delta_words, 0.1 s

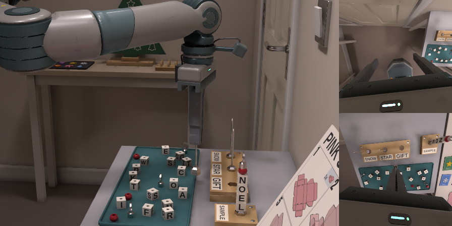R 59 355 973, 0 100 1, -33 1 -94, 2. L 80 154 1449, 0 100 0, 9 0 -100, 128. Camera 468, 0 29 96, 100 0 0

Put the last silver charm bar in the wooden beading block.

R right 56 up 12 near 31 ccw 10 close 2 L right 1 tipaway 0
